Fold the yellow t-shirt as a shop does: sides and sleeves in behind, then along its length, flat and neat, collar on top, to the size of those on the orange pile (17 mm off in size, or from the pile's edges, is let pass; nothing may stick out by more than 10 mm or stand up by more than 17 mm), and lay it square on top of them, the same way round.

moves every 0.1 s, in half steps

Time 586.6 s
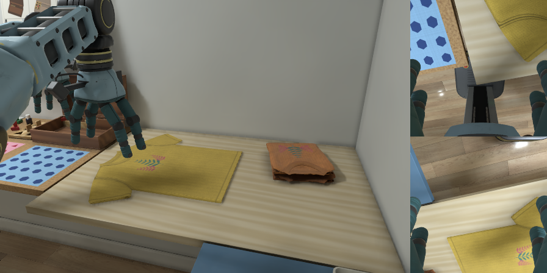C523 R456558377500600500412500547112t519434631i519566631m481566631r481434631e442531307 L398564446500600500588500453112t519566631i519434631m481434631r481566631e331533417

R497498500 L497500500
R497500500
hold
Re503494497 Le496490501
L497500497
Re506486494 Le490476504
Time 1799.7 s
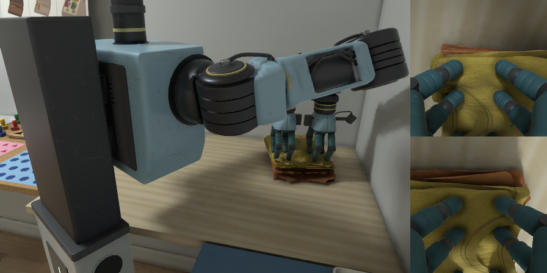C523 R586604456500600500497500400032t518476631i519524631m481524631r481476631e575524384 L558603458499600500503500600032t519524631i519476630m481476631r481524631e484544478

R497498491
R497498491 L497498494
R497498491
R497500494 L496500496
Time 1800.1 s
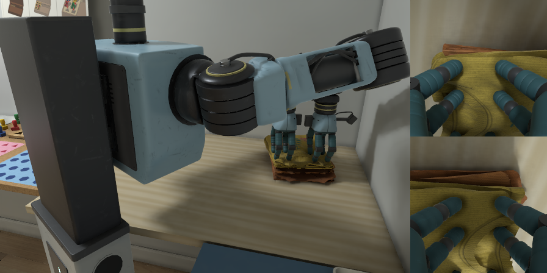C523 R586604455500600500497500400032t518476631i519524631m481524631r481476631e576524382 L558603457499600500503500600032t519524631i519476631m481476631r481524631e484544478

L497500497
R497500497
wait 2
Rt500500501
hold
R497498500 Li500499500
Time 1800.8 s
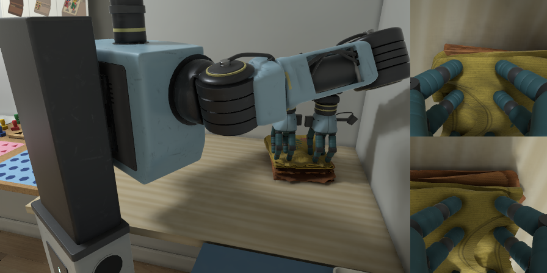C523 R585604454500600500497500400032t518476632i519524631m481524631r481476631e576524382 L558603457499600500503500600032t519524631i519476631m481476631r481524631e484544478

Rr500500501
hold
hold
Rr500501500
Rt501501499
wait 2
Rr500501499
hold
R499494499t499500500 L497496500
R499490499 L497492500
R497484500 L497486500
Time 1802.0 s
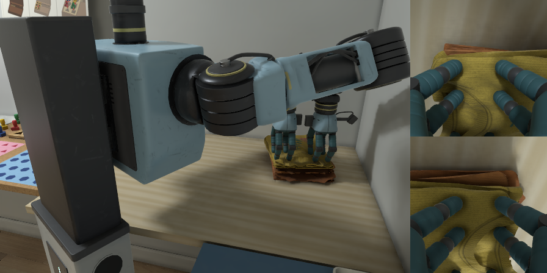C523 R586603454500600500497500400031t519476631i519524631m481524631r481476631e576524382 L558603457499600500503500600032t519524631i519476631m481476631r481524631e484544478

R496480499 L496482499
R497474500r500499500 L496478499
R497468500 L497472500i500501500
R499464501 L496466501
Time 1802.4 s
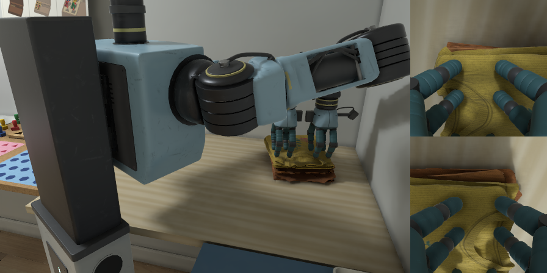C523 R586599454500600500497500400031t518476631i519524631m481524631r481476631e576522381 L558600456499600500503500600032t519524631i519476631m481476631r481524631e484542479

R497460503 L494460503
R499456507 L491458506
R498454510 L490454507
R501454513 L490454510
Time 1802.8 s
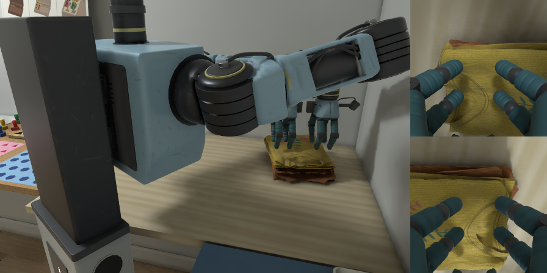C523 R586593455500600500497500400031t518476631i519524631m481524631r481476631e575519381 L557594457500600500503500600032t519524631i519476631m481476631r481524631e484539480

R500456514 L489456511i500499500
R500460514 L490462513
R500468511 L490468510
R498478510 L493478507
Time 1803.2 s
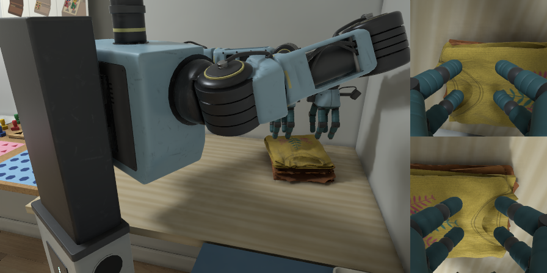C523 R586586458500600500497500400031t518476631i519524631m481524631r481476631e574517383 L556586459500600500503500600032t519524631i519476631m481476631r481524631e483536482

R499486507e493492513 L494486506
L496492504
hold
L496498501
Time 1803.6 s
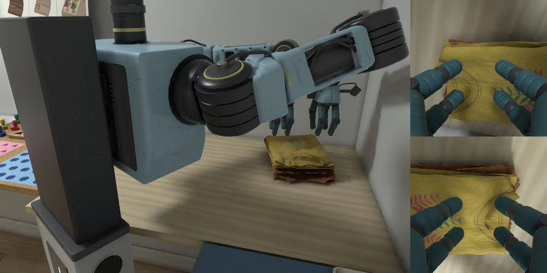C523 R587584459500600500497500400031t518476631i519524631m481524631r481476631e573516384 L556584460499600500503500600032t519524631i519476631m481476631r481524631e483535482

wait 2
R497502500
R497506500
R497510500501502501500
R496512501
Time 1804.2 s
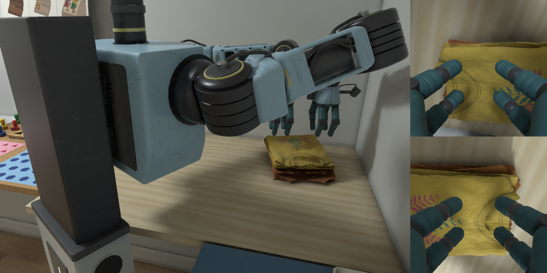C523 R587585459500600500497500400031t518476631i519524631m481524631r481476631e574516384 L555584460499600500503500600032t519524631i519476631m481476631r481524631e482535482

R496514501500502503500
R496516501
R496520501500500503500
R496522501
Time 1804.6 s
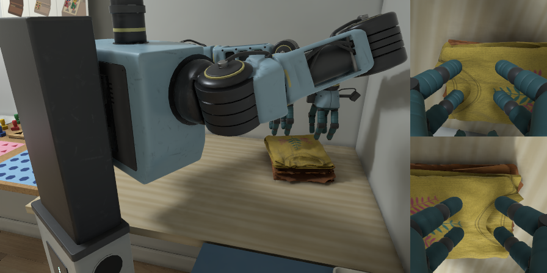C523 R586588459498600500496500400031t518476631i519524631m481524631r481476631e574518385 L555584460499600500503500600032t519524631i519476631m481476631r481524631e482535482

R496524501500500503500
R496526501500500503500
R494530503500500503500
R494530503500500503500
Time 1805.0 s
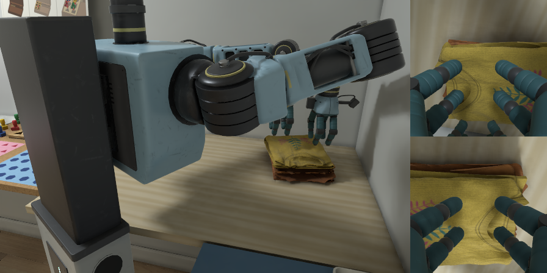C523 R586593459496600500496500400031t518476631i519524631m481524631r481476631e574521386 L555584460499600500503500600032t519524631i519476631m481476631r481524631e482535482

R497530503
R496528501
R496526501
R496526501
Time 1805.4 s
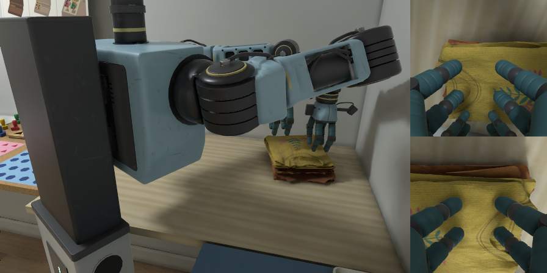C523 R586598460495600500496500400031t518476631i519524631m481524631r481476631e574523387 L555584460499600500503500600032t519524631i519476631m481476631r481524631e482535482

R497524500
R497520500
R499516499501502501500
R497514500
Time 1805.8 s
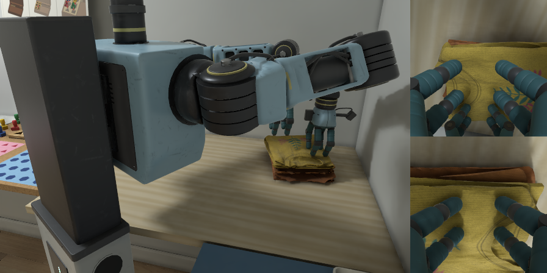C523 R586602460495600500496500400031t518476631i519524631m481524631r481476631e574525388 L555584460499600500503500600032t519524631i519476631m481476631r481524631e482535482

R497512500
R497510500
hold
R497502497t500499500
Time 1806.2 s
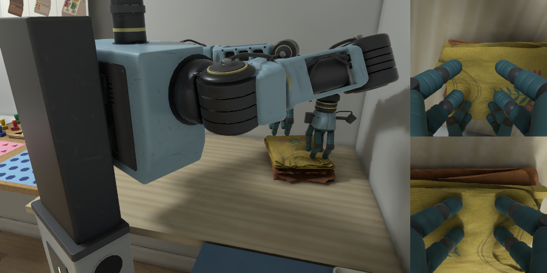C523 R586604460494600500496500400031t518476631i519524631m481524631r481476631e574526388 L555584460499600500503500600032t519524631i519476631m481476631r481524631e482535482

hold
R497502494
R497502494
R499500493
